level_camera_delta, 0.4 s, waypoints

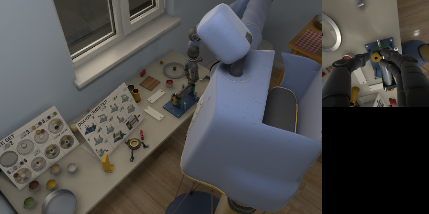R 208 1364 1399, -1 100 0, 48 1 -88, 25, tips 0 -25 177, 15 23 178, -15 23 178. Base. Camera 1523, 0 77 64, 100 0 0

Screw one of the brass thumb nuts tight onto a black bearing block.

R499500499500412500499t500500500i500500500m500500500 B500500500
